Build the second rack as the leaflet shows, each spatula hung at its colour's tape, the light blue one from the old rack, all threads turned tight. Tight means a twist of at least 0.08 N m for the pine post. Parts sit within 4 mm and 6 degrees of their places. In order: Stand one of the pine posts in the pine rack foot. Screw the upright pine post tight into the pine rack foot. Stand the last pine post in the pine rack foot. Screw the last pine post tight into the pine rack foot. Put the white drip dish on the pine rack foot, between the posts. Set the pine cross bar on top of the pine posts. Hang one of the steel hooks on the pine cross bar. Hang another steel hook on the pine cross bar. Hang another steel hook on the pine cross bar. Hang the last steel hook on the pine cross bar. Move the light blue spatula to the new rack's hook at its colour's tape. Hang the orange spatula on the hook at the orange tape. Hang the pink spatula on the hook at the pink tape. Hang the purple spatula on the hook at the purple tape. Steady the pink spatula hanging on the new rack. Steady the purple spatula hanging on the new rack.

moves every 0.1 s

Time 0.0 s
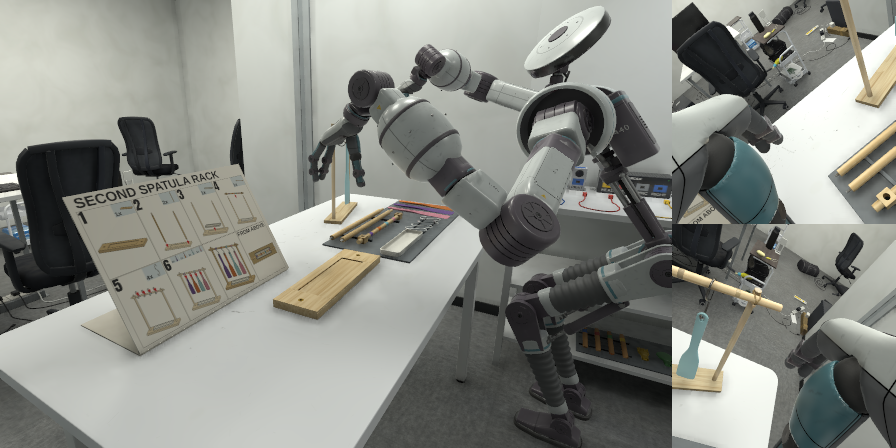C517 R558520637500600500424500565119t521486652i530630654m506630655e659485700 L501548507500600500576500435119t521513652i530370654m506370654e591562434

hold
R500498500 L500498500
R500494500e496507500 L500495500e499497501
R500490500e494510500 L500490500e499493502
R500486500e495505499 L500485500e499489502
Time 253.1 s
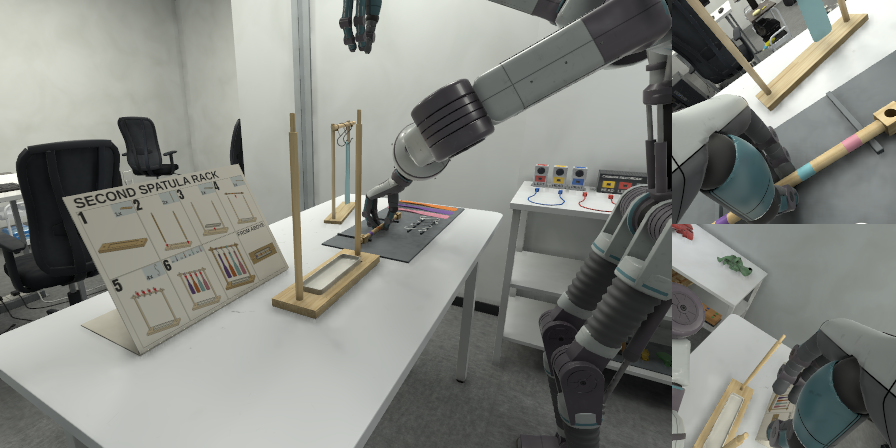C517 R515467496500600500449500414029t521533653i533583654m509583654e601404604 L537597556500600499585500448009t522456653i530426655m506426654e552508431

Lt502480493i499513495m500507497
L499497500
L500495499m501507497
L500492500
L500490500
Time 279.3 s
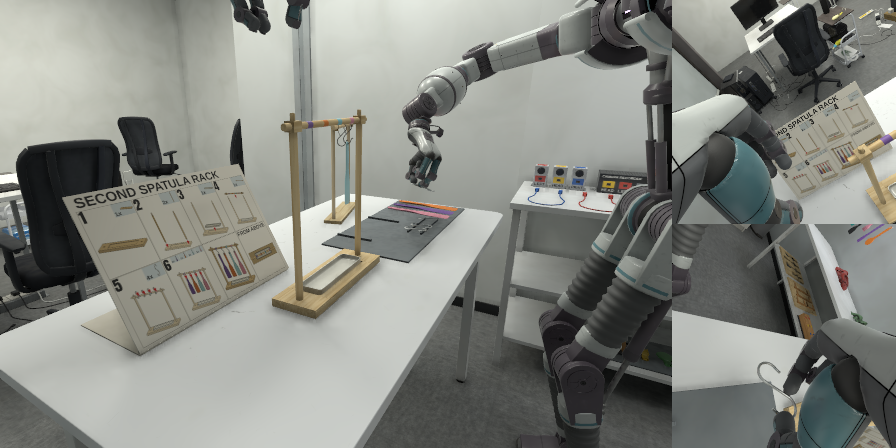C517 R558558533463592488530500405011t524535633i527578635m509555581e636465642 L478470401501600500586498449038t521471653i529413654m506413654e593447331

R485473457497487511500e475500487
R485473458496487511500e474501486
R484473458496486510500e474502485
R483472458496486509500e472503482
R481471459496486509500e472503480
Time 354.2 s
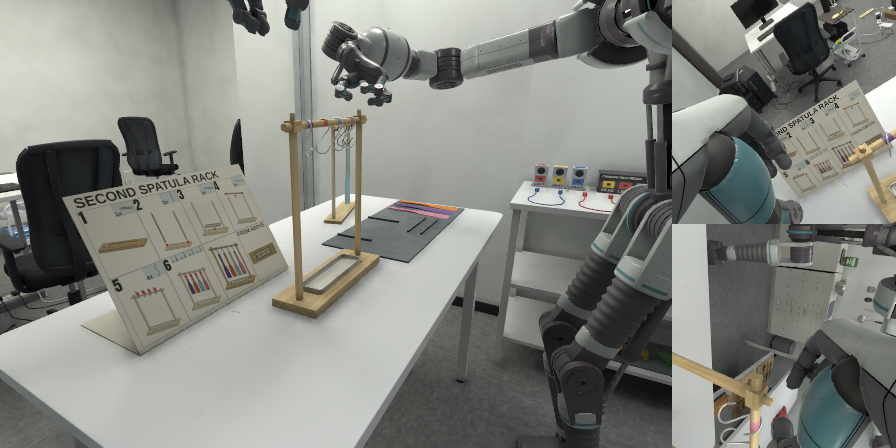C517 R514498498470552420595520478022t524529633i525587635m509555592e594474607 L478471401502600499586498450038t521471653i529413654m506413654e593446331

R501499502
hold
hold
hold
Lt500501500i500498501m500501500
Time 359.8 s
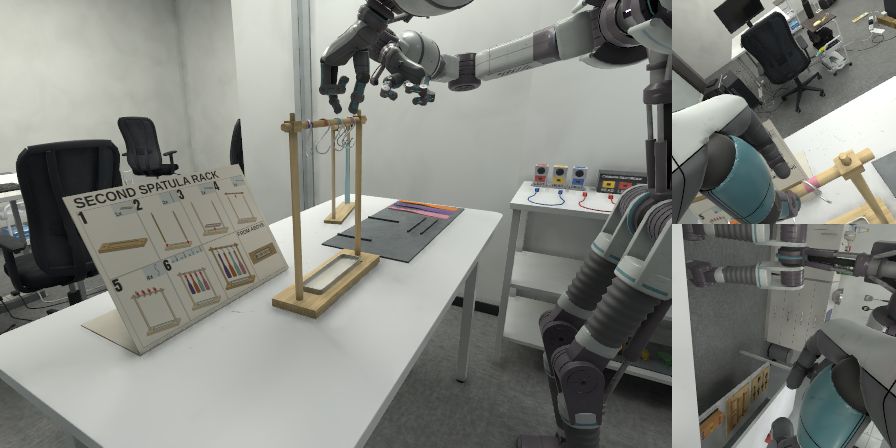C517 R543498511470552420595520478022t524529633i525587635m509555592e617475628 L504502478500600500589500454007t522462653i524423655m508446593e565454356

L499513498
L500513500
L500512501e500501500
L501511501
L501508502
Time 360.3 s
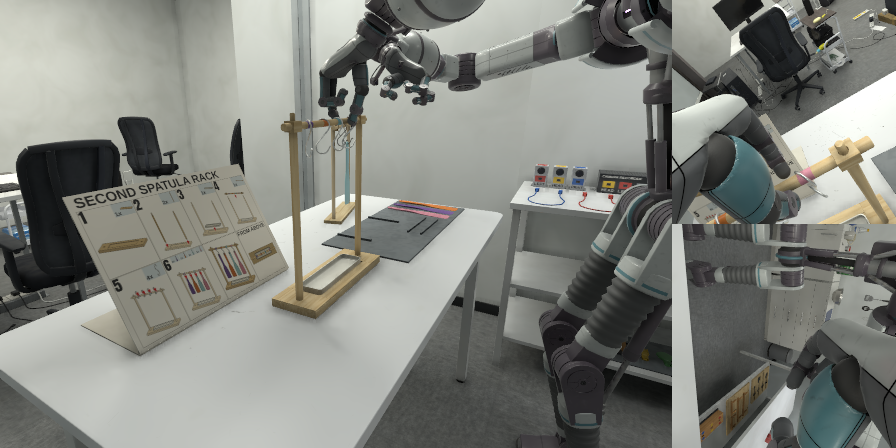C517 R543498511470552420595520478022t524529633i525587635m509555592e617475628 L503508478500600500589500454007t522462653i524423655m508446593e565456356

L502504503
L502501503
L502500504
L502500504
L502500504
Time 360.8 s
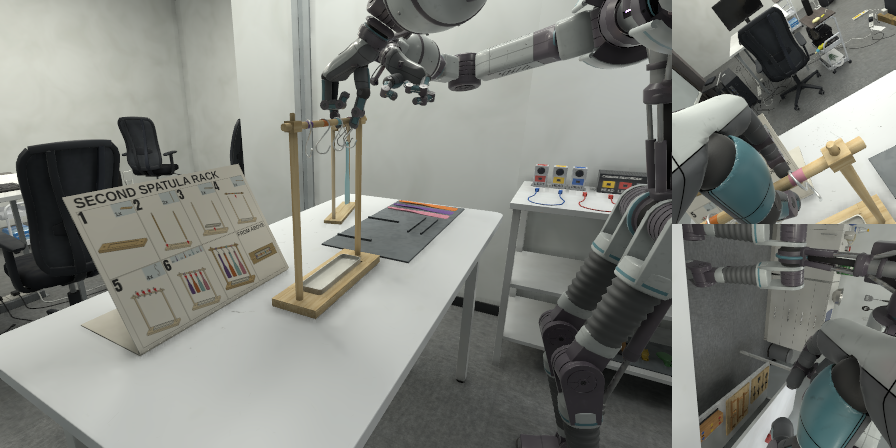C517 R543498511470552420595520478022t524529633i525587635m509555592e617475628 L504509480500600500589500454007t522462653i524423655m508446593e565457357

L502500504
L503500504
L502500503
hold
hold
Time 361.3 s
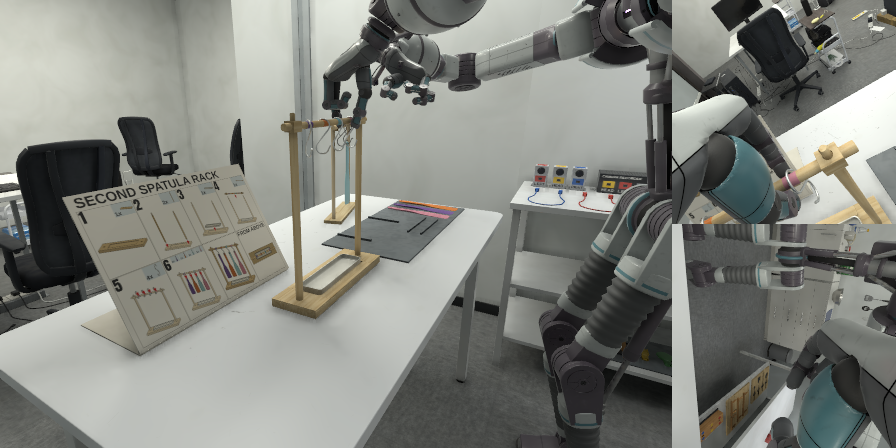C517 R543498511470552420595520478022t524529633i525587635m509555592e617475628 L505509481500600500589500454007t522462653i524423655m508446593e564457358

hold
L499500499
L499500498
L499498497500499501500
L499494497
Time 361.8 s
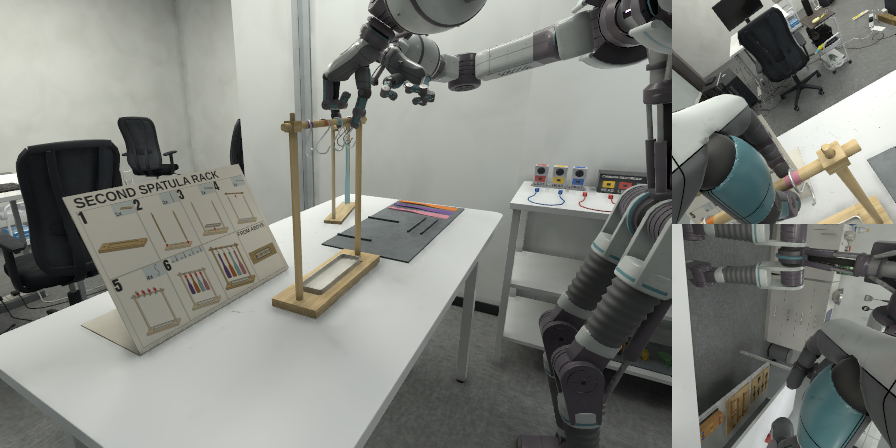C517 R543498511470552420595520478022t524529633i525587635m509555592e617475628 L505509480499600500589501455007t522462653i524423655m508446593e564457357

L499487498500500500500
L499481499
L499479499
L500481500
L500489500
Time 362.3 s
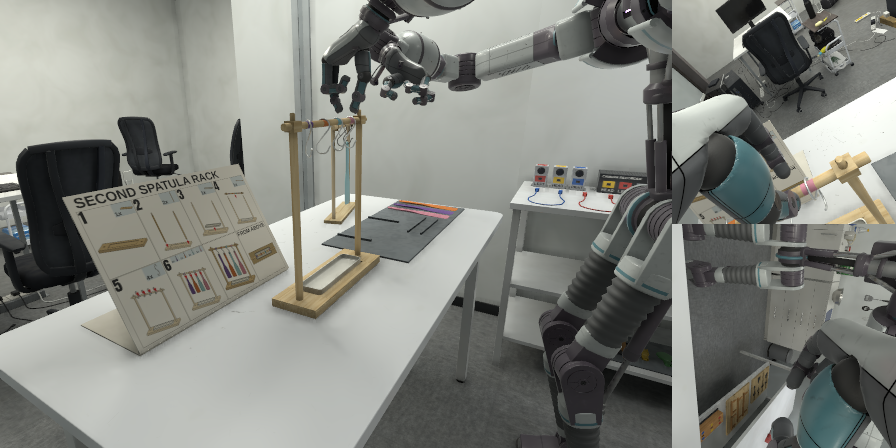C517 R543498511470552420595520478022t524529633i525587635m509555592e617475628 L505500480499600500589501455007t522462653i524423655m508446593e564454357

hold
hold
L494497489e504495495
L487493479499500500500e509493488
L484492473e512495485
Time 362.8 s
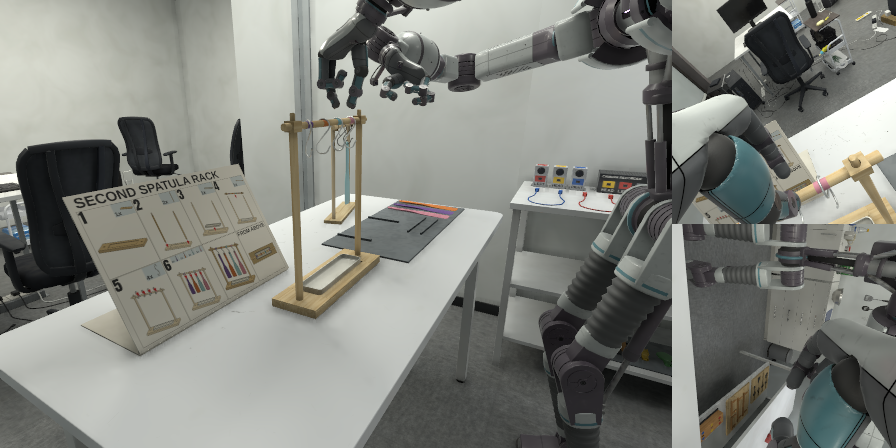C517 R543498511470552420595520478022t524529633i525587635m509555592e617476628 L502498475499600499589500455007t522462653i524423655m508446593e566452355

L484494471
L485498470
L485500471
L484501471
L485504472
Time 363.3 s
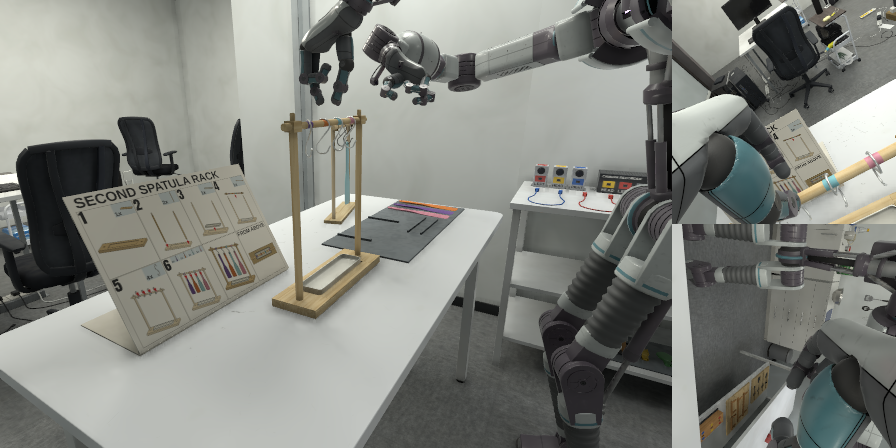C517 R543498511470552420595520477022t524529633i525587635m509555592e617476628 L494496460499600499589500455007t522462653i524423655m508446593e573452347

L486507474501500499500
L489508479501501499500
L493505488
L498501497
hold
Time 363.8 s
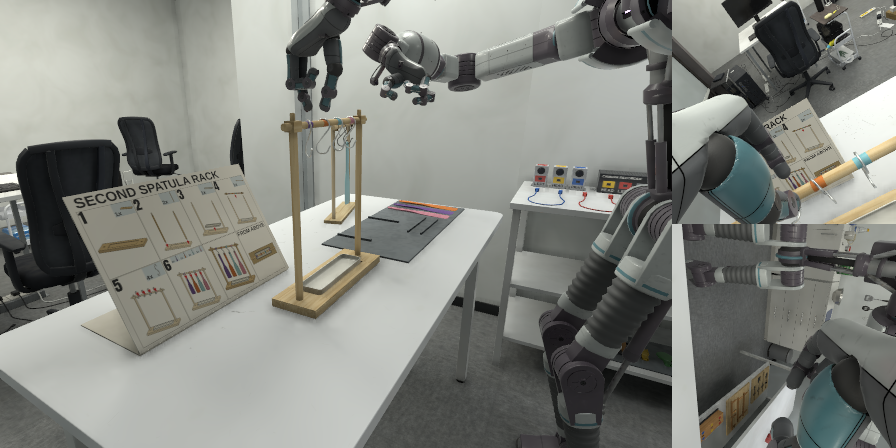C517 R543498511470552420595520478022t524529633i525587635m509555592e617476628 L489499450500600500589500454007t522462653i524423655m508446593e577453343

hold
hold
hold
L501506501e500498500
L501512502500499501500
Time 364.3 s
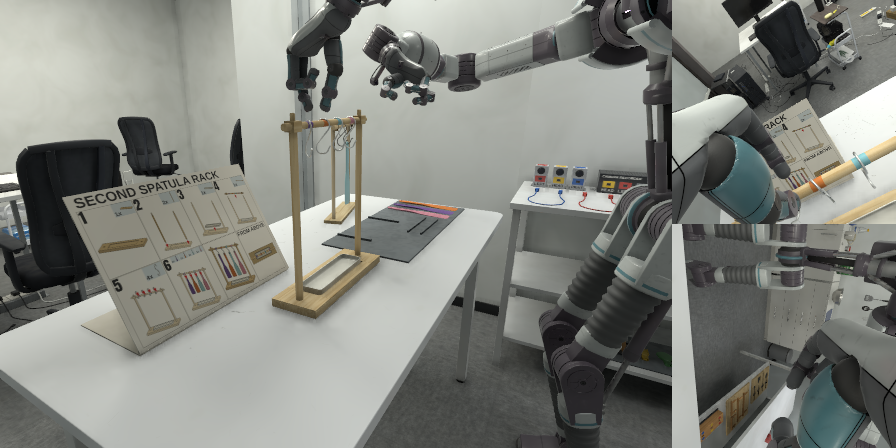C517 R543498511470552420595520478022t524529633i525587635m509555592e617475628 L489500451500600500589500454007t522462653i524423655m508446593e577453343

L501514502
L501513501
L500512500
L500512500
L500511501
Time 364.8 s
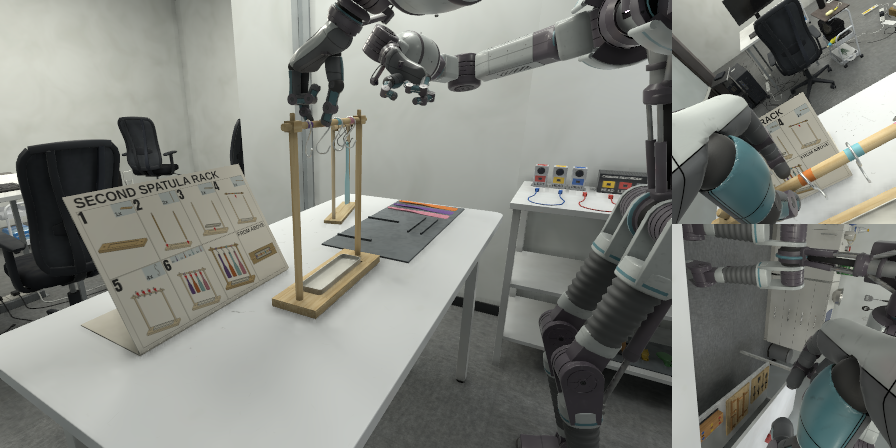C517 R543498511470552420595520478022t524529633i525587635m509555592e617476628 L489507451499600500589500455007t522462653i524423655m508446593e577455343

L500509501
L501505502
L502502503
L502500504
L502500504
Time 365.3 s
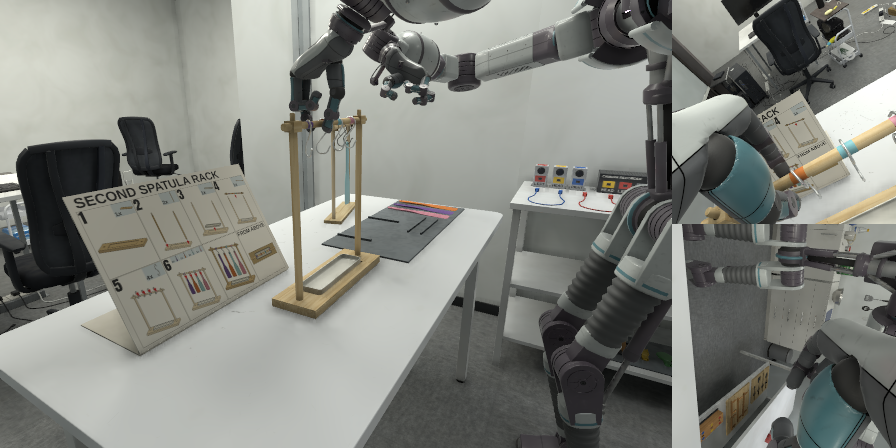C517 R543498511470552420595520478022t524529633i525587635m509555592e617475628 L490509453499600500589501455007t522462653i524423655m508446593e577456344

L502500503
L502500503
L502500504
L502500504
hold
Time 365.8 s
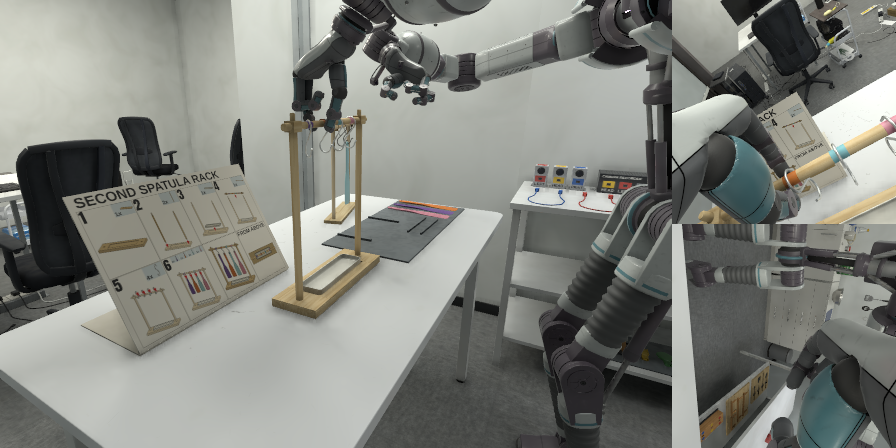C517 R543498511470552420595520478022t524529633i525587635m509555592e617476628 L491509455499600500589501455007t522462653i524423655m508446593e576456344

hold
hold
hold
hold
L499500499
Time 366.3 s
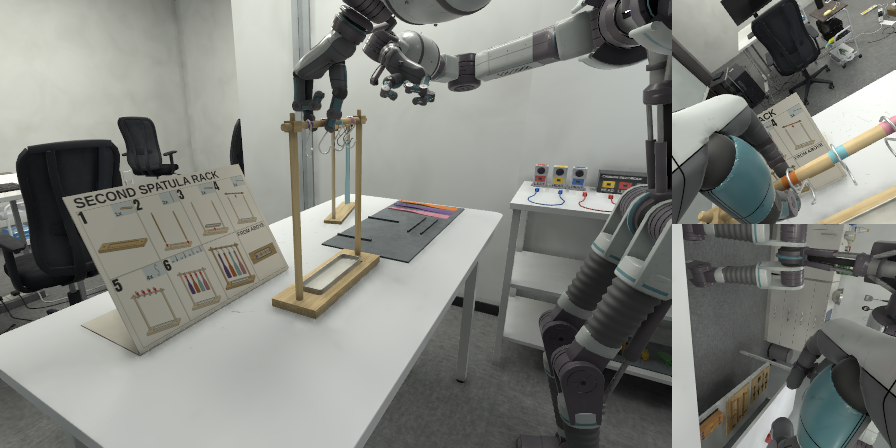C517 R543498511470552420595520478022t524529633i525587635m509555592e617476628 L491509455499600500589501455007t522462653i524423655m508446593e576456344

L499500498
L499497497
L498493497
L499487498
L500482499
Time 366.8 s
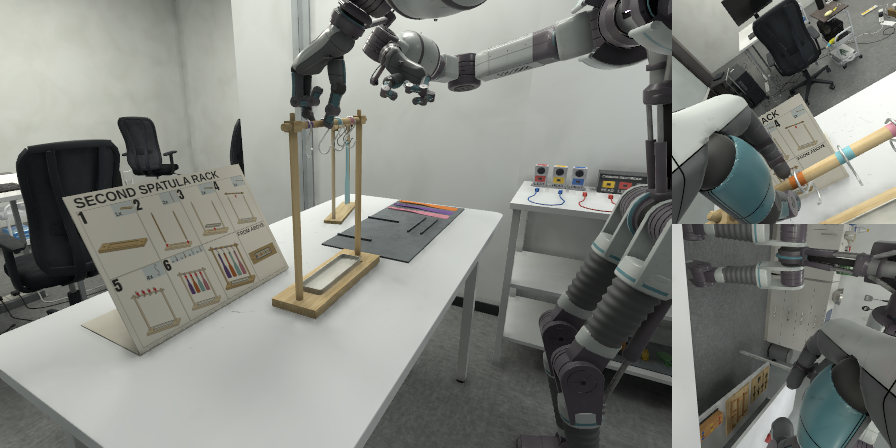C517 R543498511470552420595520478022t524529633i525587635m509555592e617476628 L490506454499600500589501455007t522462653i524423655m508446593e577455344

L500479499e500491500
L499481500
L499488500
L500497500
hold
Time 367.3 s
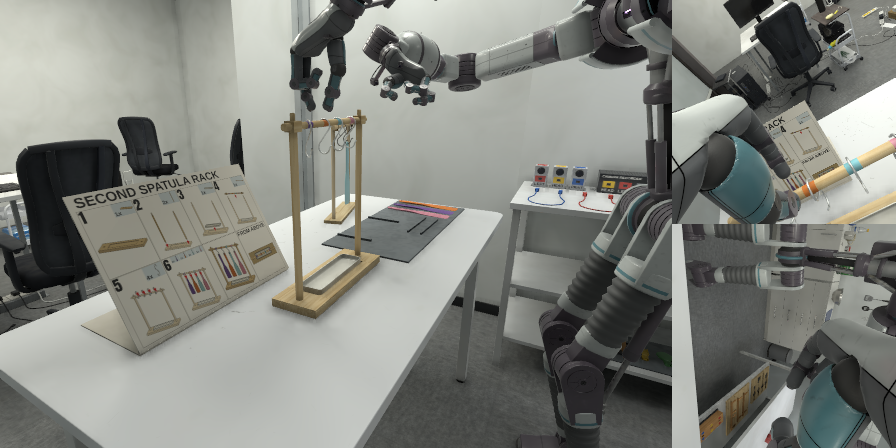C517 R544498511470552420595520478022t524529633i525587635m509555592e617475628 L490499453499600500589500455007t522462653i524423655m508446593e576453344

hold
L498497494500502500500
L496496489500504500500
L495499489500504500500
L495505493500503499500
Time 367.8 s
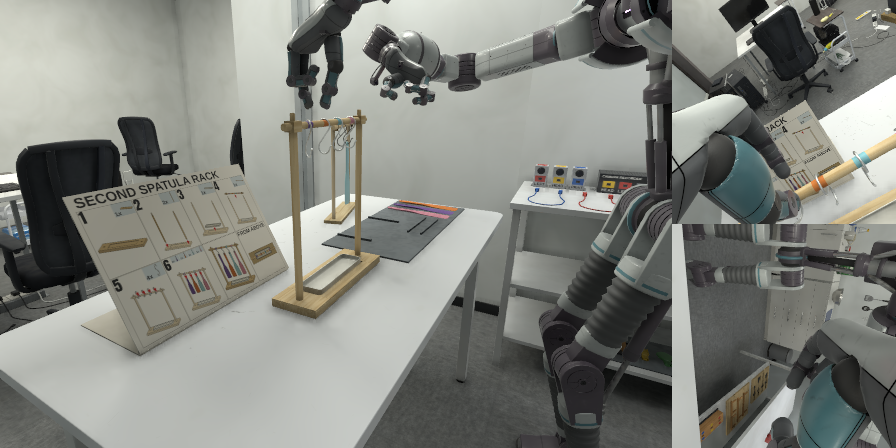C517 R544498511470552420595520478022t524529633i525587635m509555592e617475628 L489498450499600500587500451007t522462653i524423655m508446593e578452343

L496505496500502499500
hold
hold
hold
L501500500
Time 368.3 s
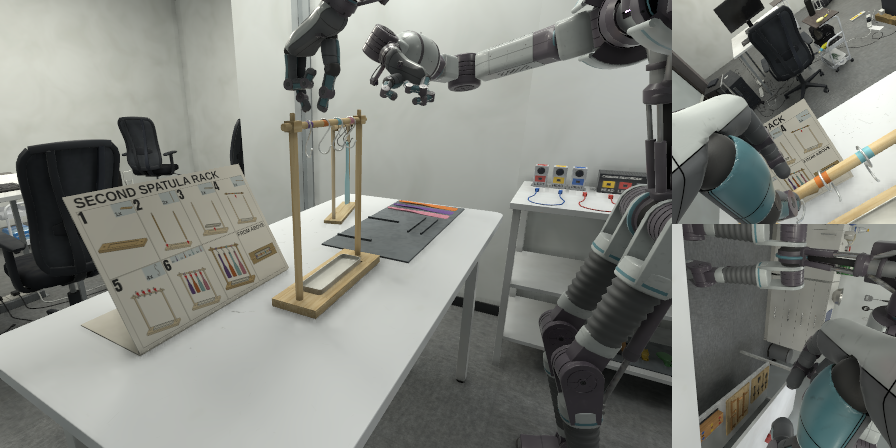C517 R543498511470552420595520478022t524529633i525587635m509555592e617475628 L488499449500600500586500449007t522462653i524423655m508446593e578453342

hold
hold
L501500500
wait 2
L500500500
hold
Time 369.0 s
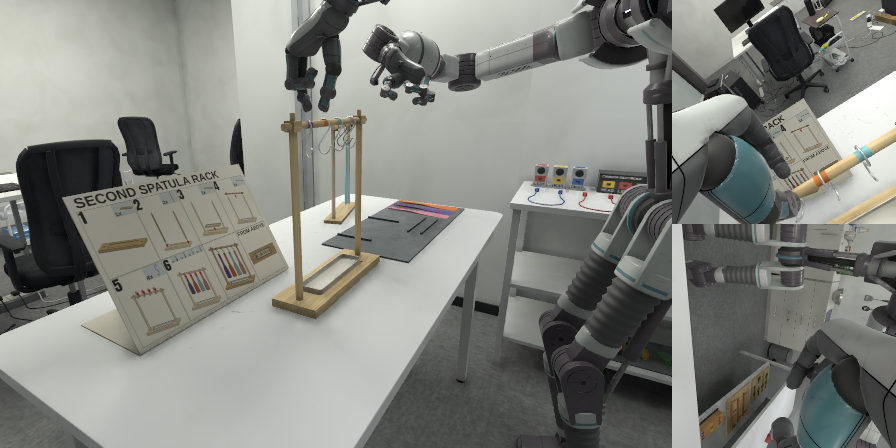C517 R543498511470552420595520478022t524529633i525587635m509555592e617475628 L488499449500600500586500450007t522462653i524423655m508446593e578453342

L499504500
L498510499500500501500
L498514499
L499514499
L499512500
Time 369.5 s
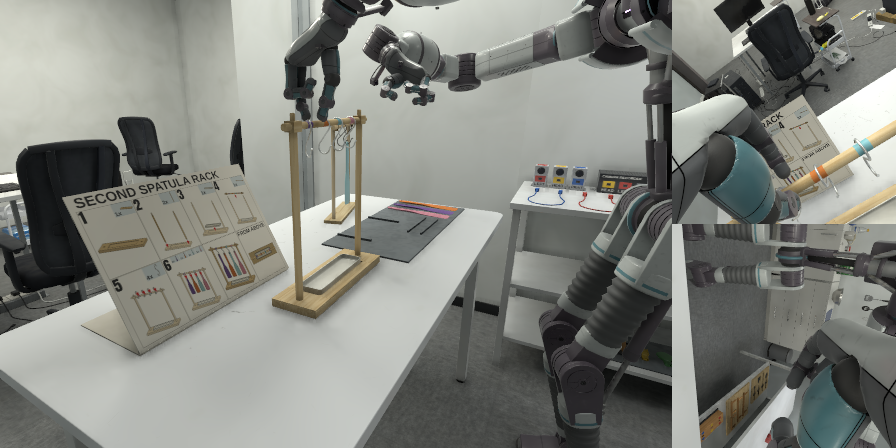C517 R543498511470552420595520478022t524529633i525587635m509555592e617475628 L488504449499600500586500449007t522462653i524423655m508446593e579454342

L500512500
L500511500
L500509499
L499505498
L498502497
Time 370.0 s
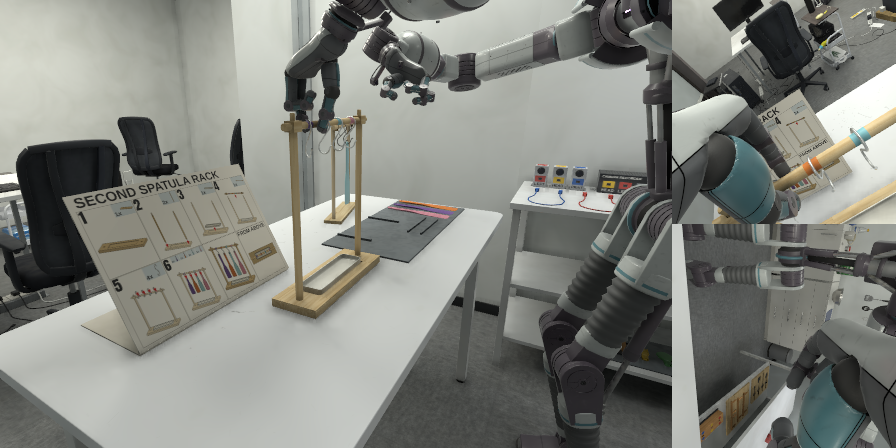C517 R543498511470552420595520478022t524529633i525587635m509555592e617475628 L487509448499600500586500449007t522462653i524423655m508446593e579456342

L498500496
L498500496
L498500496
L497500496
L498500497
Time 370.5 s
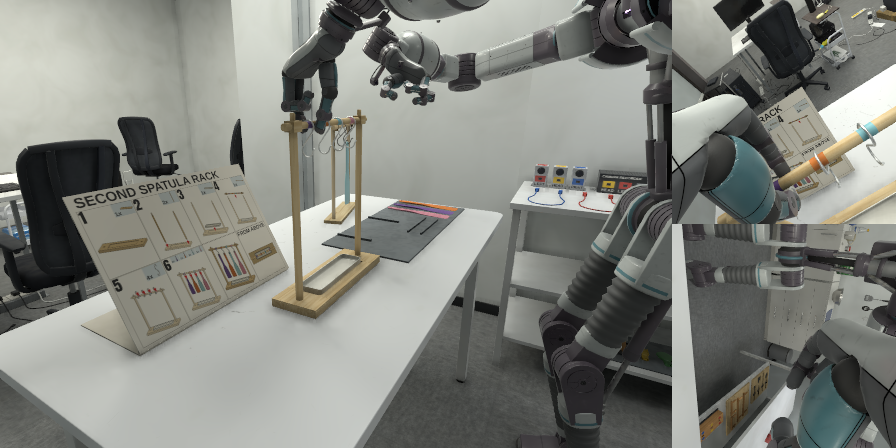C517 R543498511470552420595520478022t524529633i525587635m509555592e617475628 L486509446499600500586500449007t522462653i524423655m508446593e580456341

hold
hold
hold
hold
hold
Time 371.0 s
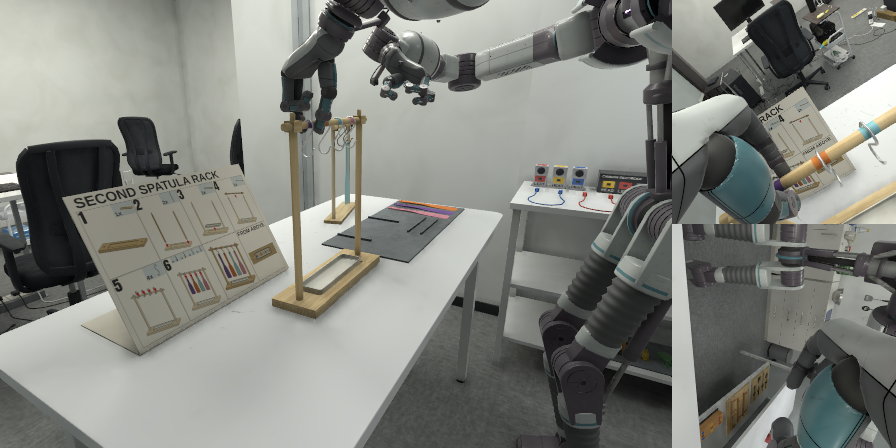C517 R543498511470552420595520478022t524529633i525587635m509555592e617475628 L486509446499600500586500450007t522462653i524423655m508446593e580456341

L500500501
L501499502
L502496503500499500500e499495500
L502493503
L501486502
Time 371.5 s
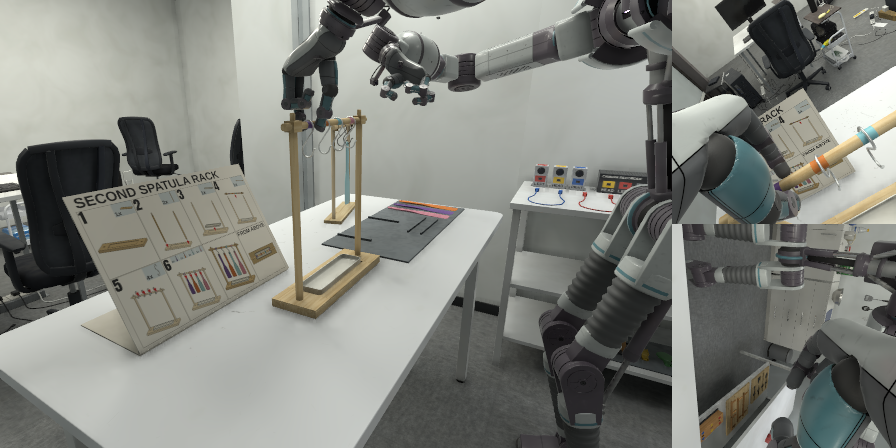C517 R543498511470552420595520478022t524529633i525587635m509555592e617476628 L487508447499600500587500450007t522462653i524423655m508446593e579455341

L500480502
L500479501
L501483500
L500489500
hold
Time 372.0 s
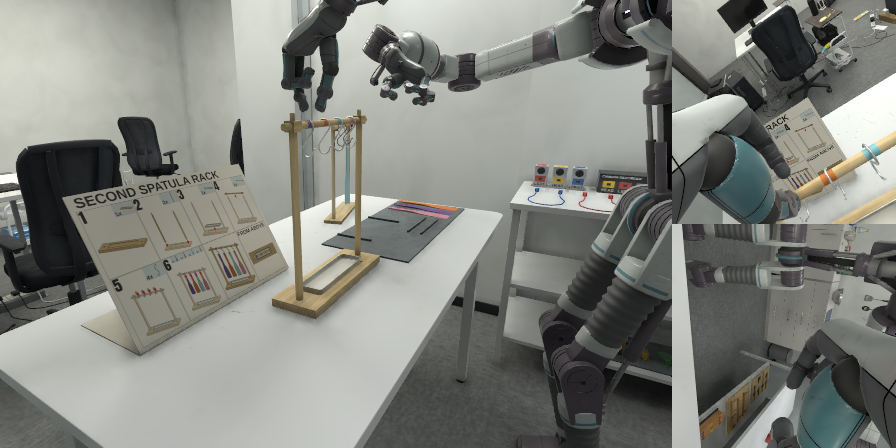C517 R543498511470552420595520478022t524529633i525587635m509555592e617476629 L487499447499600500587501450007t522462653i524423655m508446593e579453342

L500500500
hold
L500500498
L496502492500499500500
L492504485500497500500
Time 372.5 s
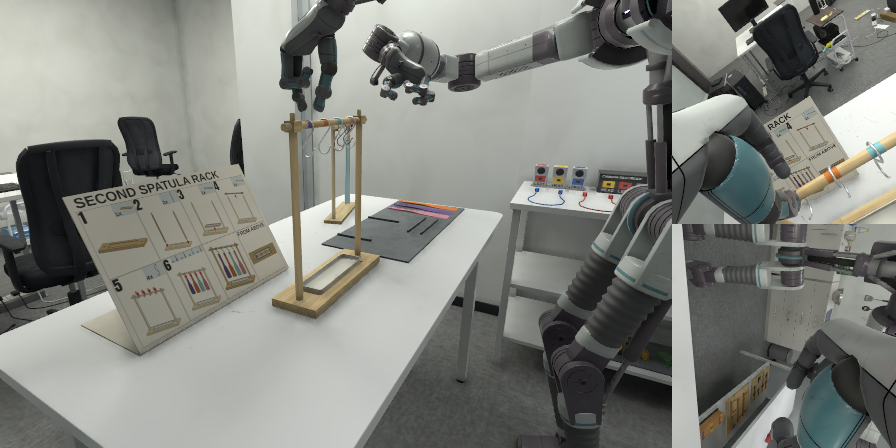C517 R543498511470552420595520478022t524529633i525587635m509555592e617476629 L486499445499600500587500451007t522462653i524423655m508446593e579453341

L490506482500497500500
L490506483500497500500
L494509489
L498511495
L500513498
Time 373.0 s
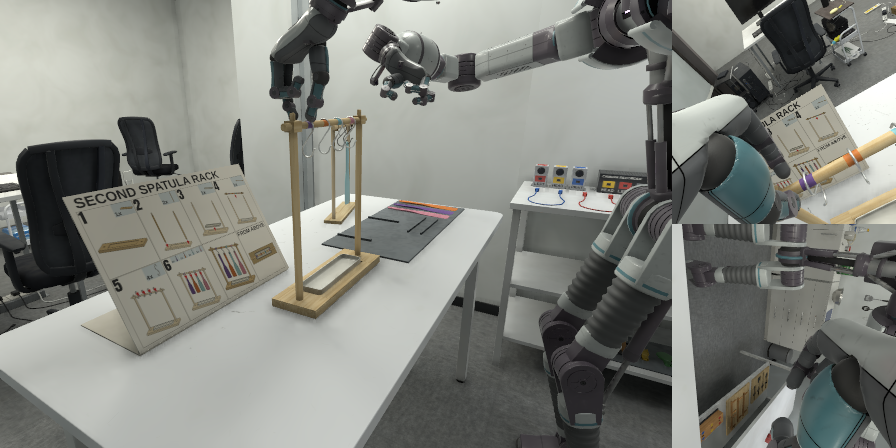C517 R543498511470552420595520478022t524529633i525587635m509555592e617476629 L483504439500600500589500454007t522462653i524423655m508446593e581454340

L500513499
L500513500
L500512501e500499500
L501507502
L502502503
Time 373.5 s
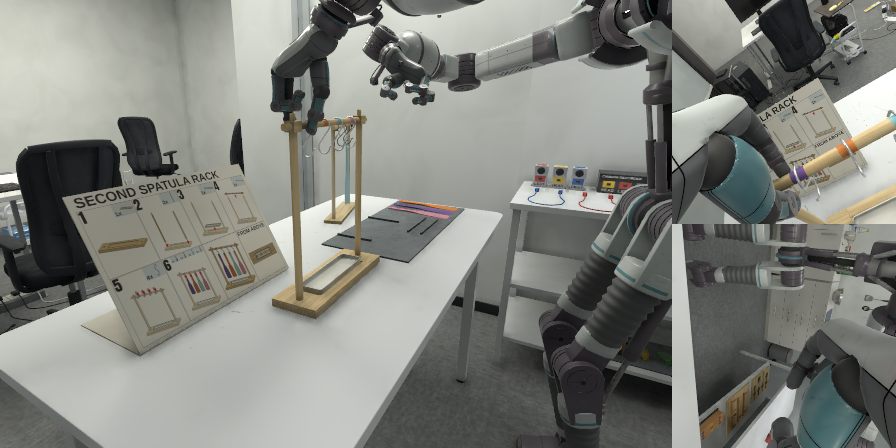C517 R543498511470552420595520478022t524529633i525587635m509555592e617475628 L483509439499600499589500454007t522462653i524423655m508446593e582455340

L502501504
L502500504
L502499504
L502500504
hold
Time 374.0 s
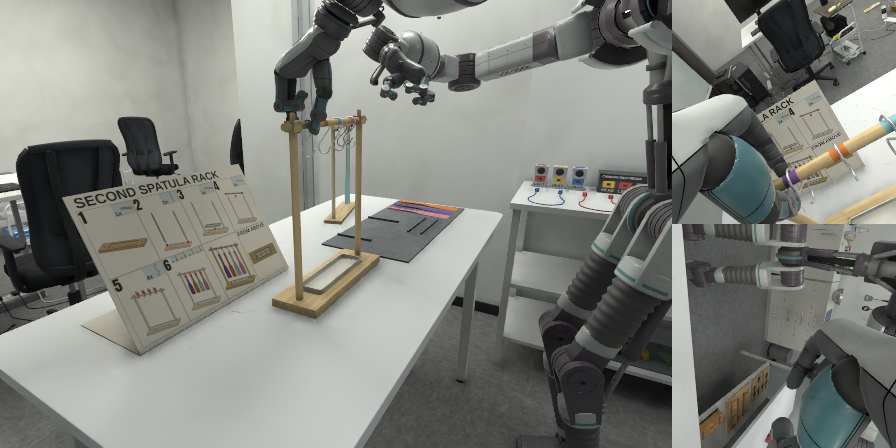C517 R543498511470552420595520478022t524529633i525587635m509555592e617476628 L484509441499600500589500454007t522462653i524423655m508446593e581455340

hold
hold
L499500499
L499499498
L498496498
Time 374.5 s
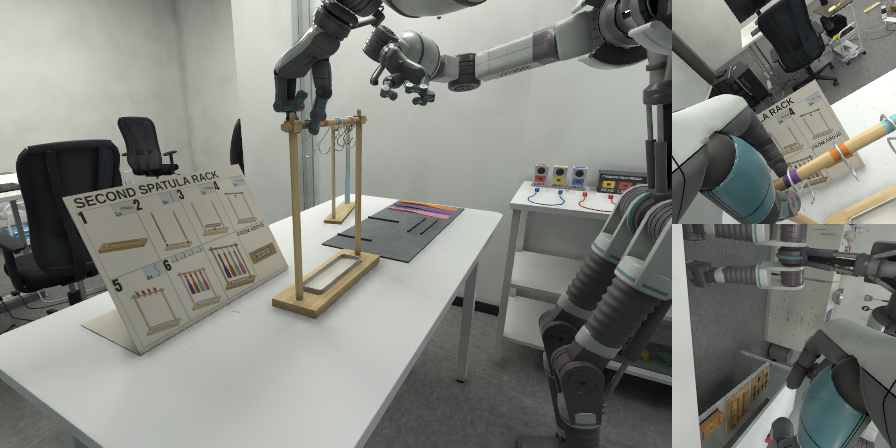C517 R543498511470552420595520478022t524529633i525587635m509555592e617476628 L484509441499600500589500454007t522462653i524423655m508446593e581455340

L498492498
L499486498
L500482499
L500480500
L500482500
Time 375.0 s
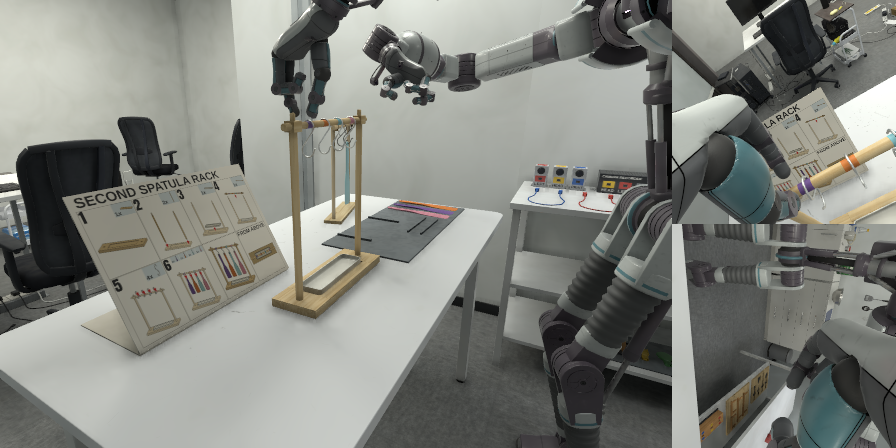C517 R543498511470552420595520478022t524529633i525587635m509555592e617475628 L483501440499600500589501454007t522462653i524423655m508446593e581453340

L500489500
hold
hold
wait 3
Rt500499501i500502503m499500501
Rt500493510i499510513m499501515
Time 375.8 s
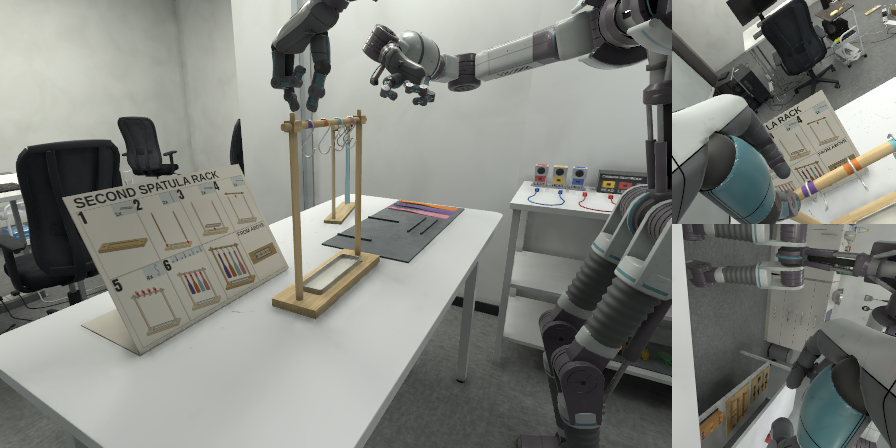C517 R543498511470552420595520478024t524528634i525589637m508555593e617476628 L483499440499600500589500454007t522462653i524423655m508446593e581453340

Rt501478519i501525519m498514539
Rt501470517i503533514m497549555
Rt498467507i505526505m498565544
Rt497479500i504512500m499551519
Ri502506499m500526502
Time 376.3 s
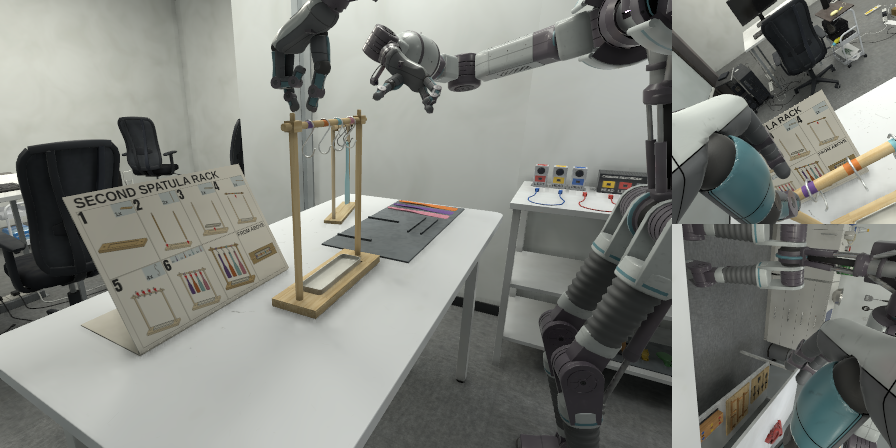C517 R543498511470552420595520478115t522488652i529627654m505619655e617476628 L483499440499600500589500454007t522462653i524423655m508446593e581453340

Rm500514499
Rt499499500
hold
hold
hold
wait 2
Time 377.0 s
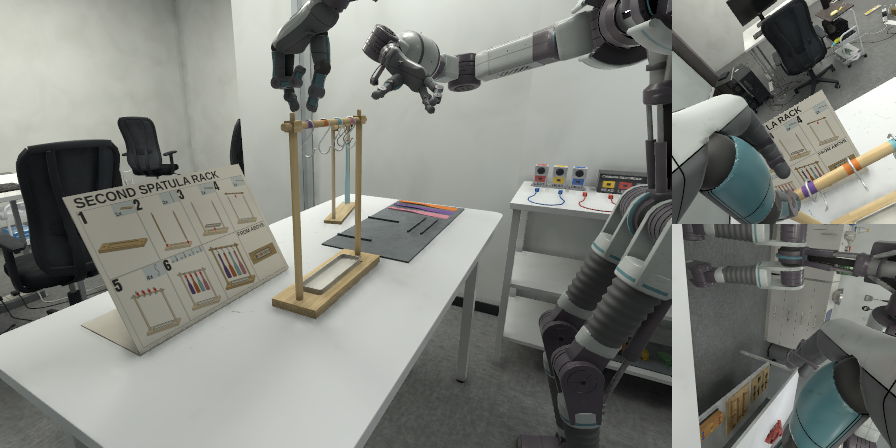C517 R543498511470552420595520478119t521486652i530630653m505630654e617476628 L483499440499600500589500454007t522462653i524423655m508446593e581453340

R502514504499505500500t500503501i500494501m500497500 L500491499
R504530508497510499500t500506501i500491501m500493500e525515513 L500483499
R506541513495514498500t500509501i500489500m500490500e535521516 L500482501
R506545515494517498500t500510500i500490500m500489500e540523517 L500484502
R507547516495518498500t500510500i500490500m500490500e542522516 L501491501
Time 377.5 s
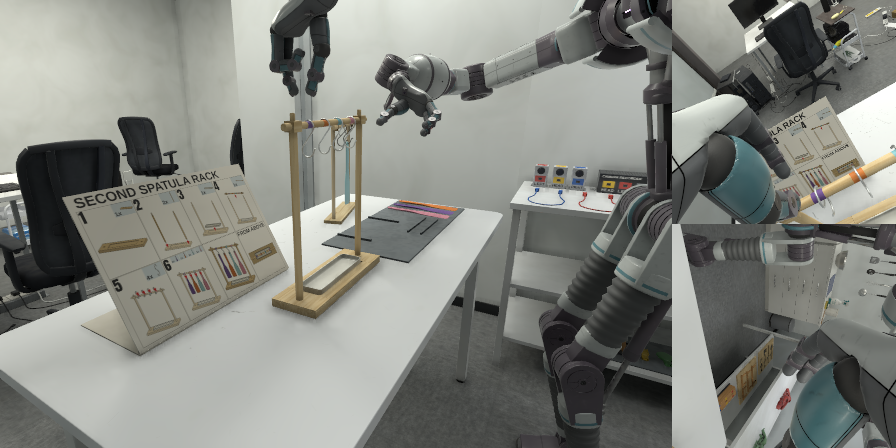C517 R545517516454547425588515455098t521498653i529615654m505617654e630483634 L483491440499600500589501454007t522462653i524423655m508446593e580451340

R507546517496518498500t500510500i500490500m500490500e542519515
R506541518496518498500t500510500i500490500m500490500e541514513
R507539519497519498500t500511500i500490500m500489500e540511512
R506535521498519498500t500511500i500490500m500489500e539507512
R506532524498519499500t500511500i501489500m500489500e536504510
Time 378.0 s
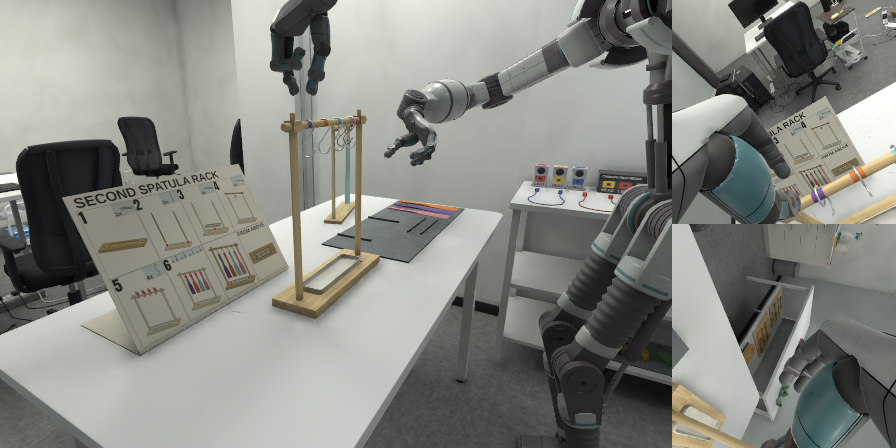C517 R547537527432546442568509427065t521514653i529598654m505600654e651491641 L483491440499600500589500454007t522462653i524423655m508446593e580451340

R505526526499519499500t500511500i501489500m500489500
R504522527500519500500t500510500i500490500m500489500
R503517529500518501500t500509500i500495500m500495500
R503514531500518501500t500507500i500497500m500495500
R501510534501519502500t500503500e527487509
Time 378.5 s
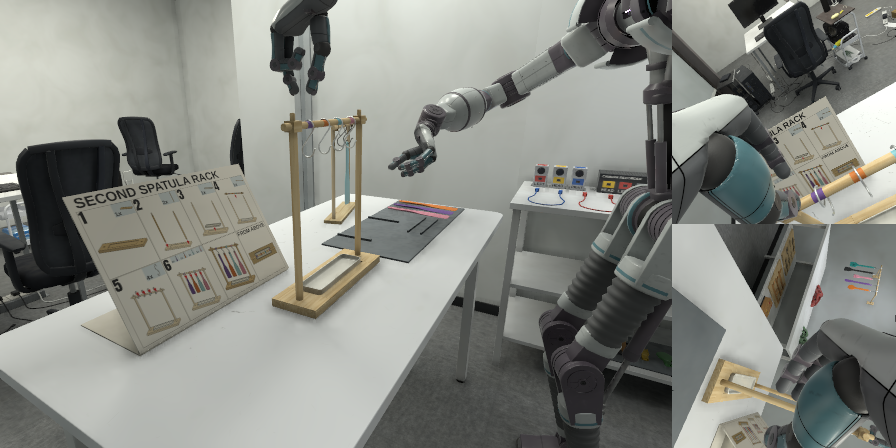C517 R548548545416545469539509408039t521528653i530587655m506588654e669489646 L483491440499600500589500454007t522462653i524423655m508446593e580451340

R500506536501519503500t500499500m501500500e525484509
R498503539501518504500t500503500i500497500m500499500e524485507
R496501541500518505500t500501500i500499500e523487505
R493500543500517507500t500502500i500499500e522492503
R492501543500516508500i500501500
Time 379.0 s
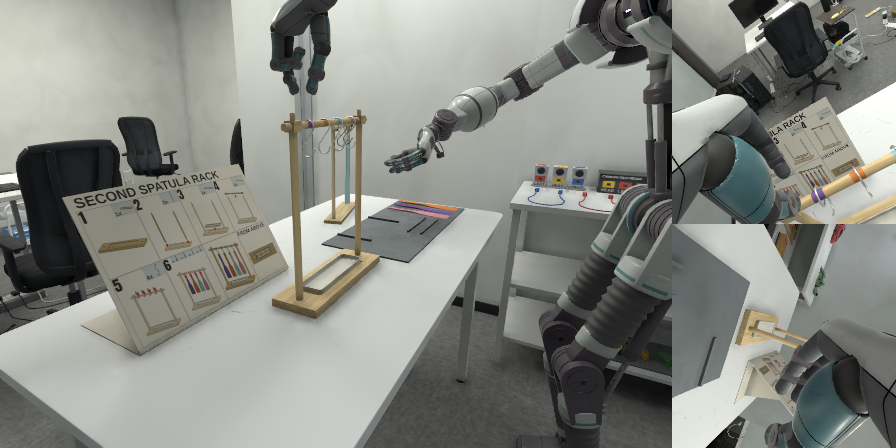C517 R545548568407536499505511401036t522529653i530585655m506586654e681483649 L483491440499600500589500454007t522462653i524423655m508446593e581450340

R492501538500514507500
R492502531500511506500
R491501528500509506500
R491503526500509507500
R491504524500509507500
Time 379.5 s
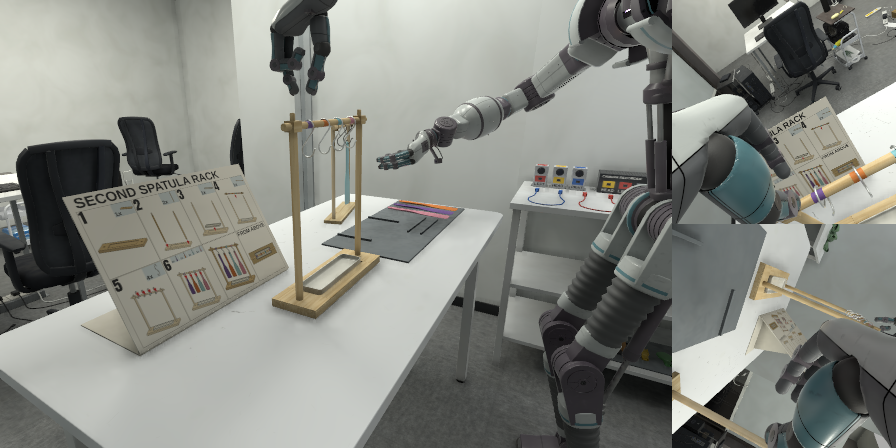C517 R540549585405525517485510402036t522530653i530586655m506586654e692493646 L483491440499600500589500454007t522462653i524423655m508446593e580450340

R492505524500509507500
R491505524500509507500
R489508525500510507500
R487509526500510509500
R487511527500511509500
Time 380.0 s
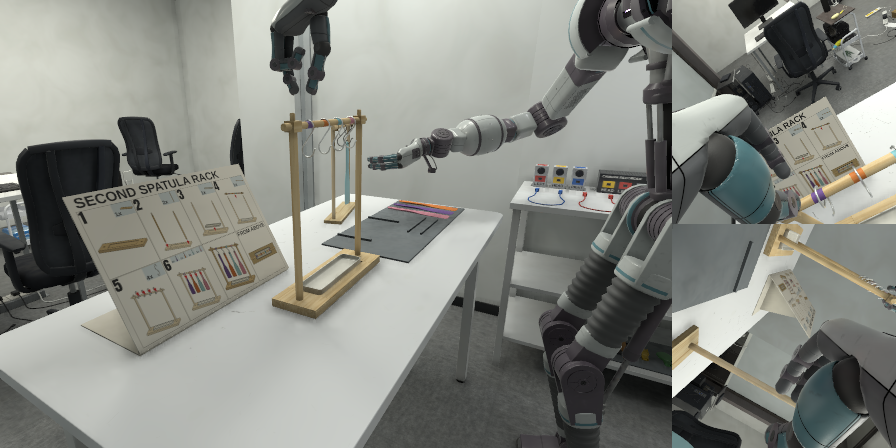C517 R534552600406513533468506406036t521530653i530586655m506586654e701516633 L483491440499600500589500454007t522462653i524423655m508446593e581450340

R488514526500511508500
R486510524500509508500
R487514522500509507500e496559438
R484511521500508507500e486548444
R480508518500506505500e477539449 L499500500
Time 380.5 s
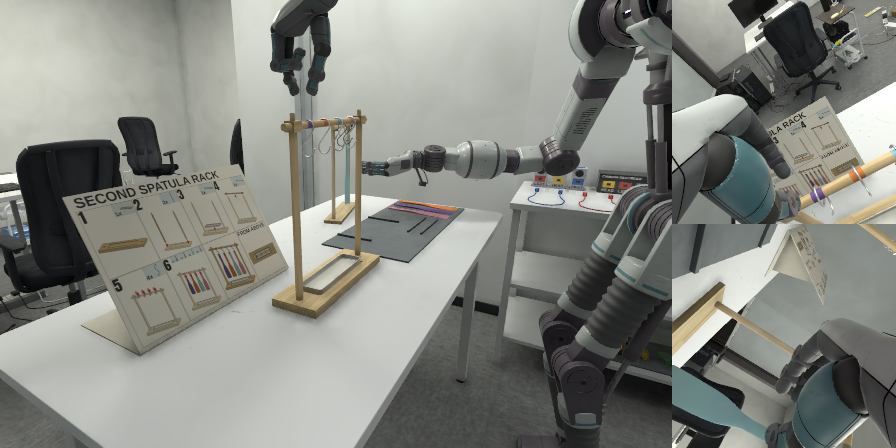C517 R527557614412501547453501411036t521530653i530586655m506586654e701547603 L483491440499600500589500454007t522462653i524423655m508446593e580451340

R478503515500503503500e473527462
R480502511e475513482
R487500507500501500500
R495500502
hold
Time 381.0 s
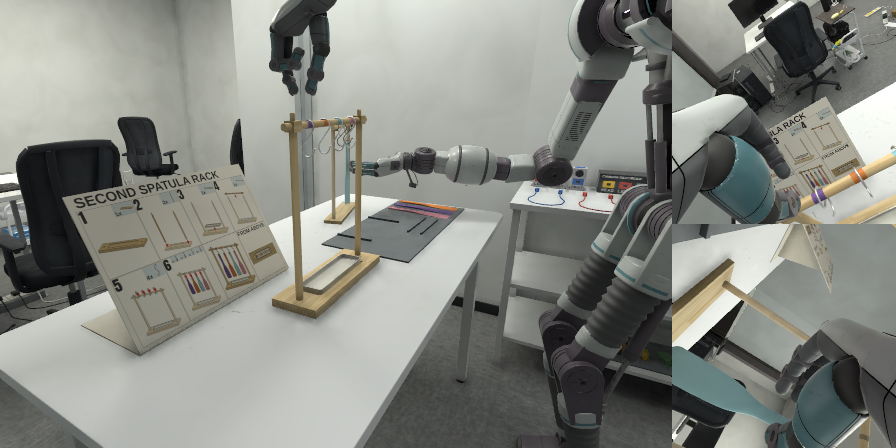C517 R520558618412499548452500412036t521530653i530586655m506586654e691555593 L483491440499600500589500454007t522462653i524423655m508446593e580451341

hold
hold
R499500500
hold
L499500500
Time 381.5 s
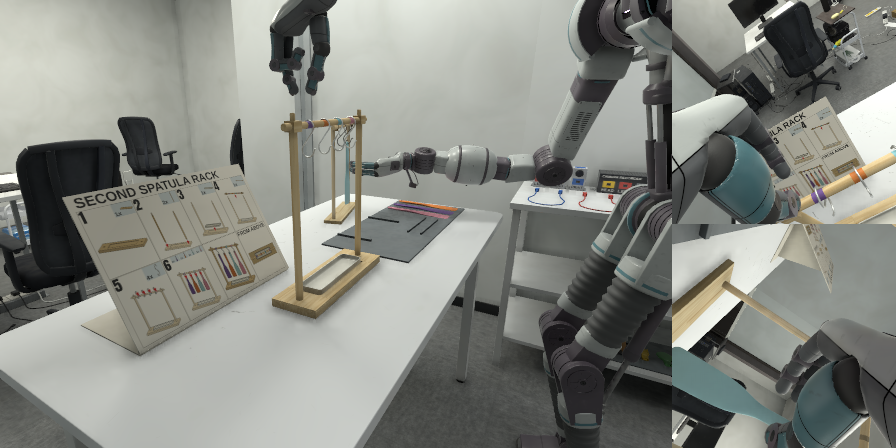C517 R520558618413500548452500413036t521530653i530586655m506586654e691555593 L483491440499600500589500454007t522462653i524423655m508446593e580451341

R500500500
hold
hold
R494501504500498500500
R488502507500495499500
R486502508
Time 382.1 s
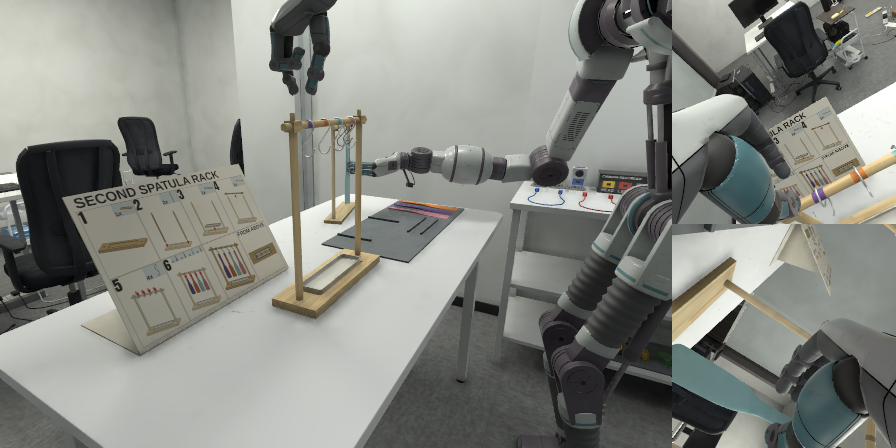C517 R517558620411500545455501411036t521530653i530586655m506586654e688555593 L483491440499600500589500454007t522462653i524423655m508446593e580451341

R487501507499498499500
R488501506
R489499506
R494500503
hold
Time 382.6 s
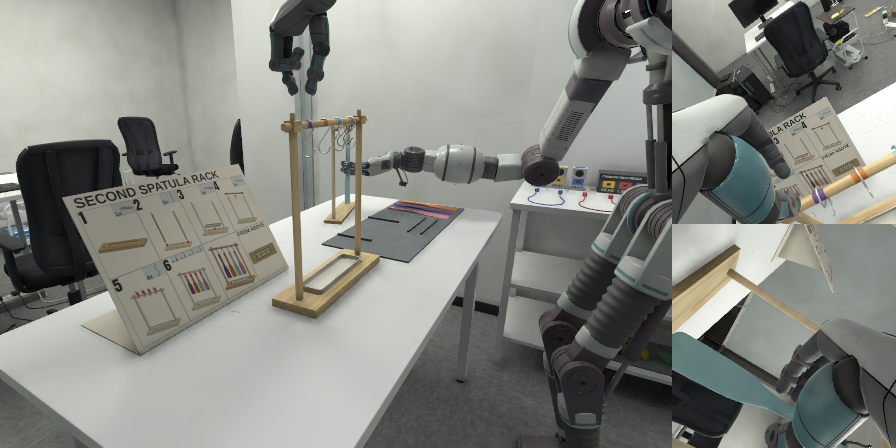C517 R512559622410501544456500410036t521530653i530586655m506586654e681554594 L483491440499600500589500454007t522462653i524423655m508446593e580451341

hold
R500500500
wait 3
R501500500
Re502498503
hold
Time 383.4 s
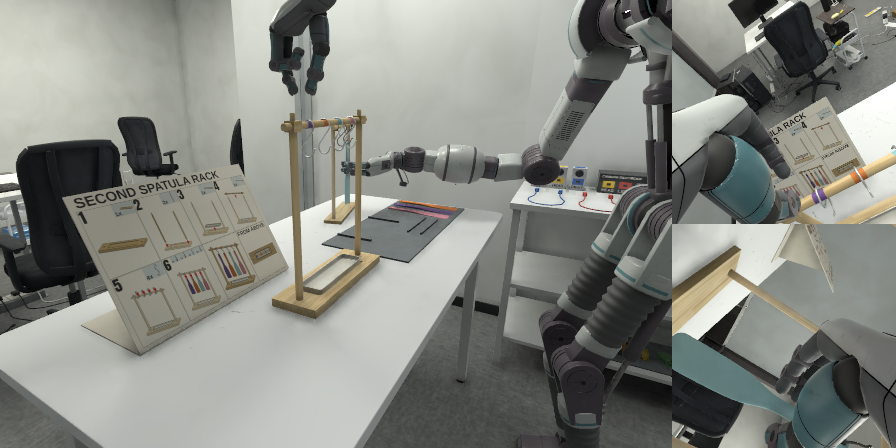C517 R512559622410501544456500410036t521530653i530586655m506586654e681554594 L483491440499600500589500454007t522462653i524423655m508446593e580451341

hold
hold
Rt500504500i500497500m500497500
Rt500507500i500493500m500493500
Rt500510500i500490500m500490500
